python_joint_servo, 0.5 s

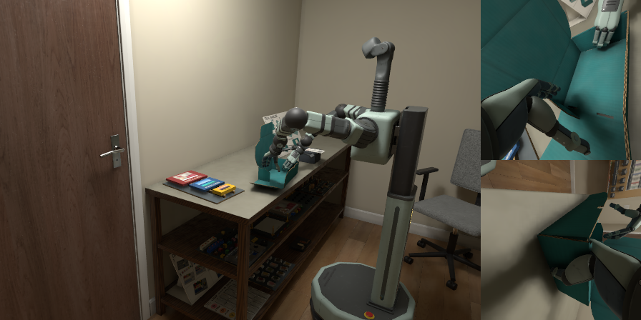R joints 95 39 56 100 16 2 -141, 531 -96 798, 54 -2 -84, -12 99 -10, 6, tips 12 33 103, 17 50 104, 4 52 103, -10 50 101. L joints 112 48 53 113 32 10 -57, 505 150 874, -4 -9 -100, -88 48 -1, 81, tips 13 21 97, 18 -91 104, 4 -92 105, -11 -92 101. Torso joints 697. Base. Camera -232 1632 1413, 51 -81 -29, -84 -54 2
right.servo_j([1.655, 0.681, 0.974, 1.750, 0.277, 0.039, -2.462])
right.gripper.move(0.006)
right.move_thumb(0.012, 0.033, 0.103)
right.move_index(0.017, 0.050, 0.104)
right.move_middle(0.004, 0.052, 0.103)
right.move_ring(-0.010, 0.050, 0.101)
left.servo_j([1.963, 0.829, 0.921, 1.972, 0.551, 0.182, -0.987])
left.gripper.move(0.081)
left.move_thumb(0.013, 0.021, 0.097)
left.move_index(0.018, -0.091, 0.104)
left.move_middle(0.004, -0.092, 0.105)
left.move_ring(-0.011, -0.092, 0.101)
torso.move(0.697)
base.move(0.000, 0.000, 0.000)

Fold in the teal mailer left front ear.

right.servo_j([1.642, 0.689, 0.967, 1.751, 0.259, 0.050, -2.486])
right.gripper.move(0.000)
right.move_thumb(0.013, 0.048, 0.097)
right.move_index(0.017, 0.042, 0.101)
left.servo_j([2.007, 0.899, 0.921, 2.156, 0.717, 0.428, -0.555])
left.move_thumb(0.013, 0.012, 0.103)
left.move_index(0.018, -0.089, 0.105)
left.move_middle(0.004, -0.089, 0.105)
left.move_ring(-0.011, -0.091, 0.102)
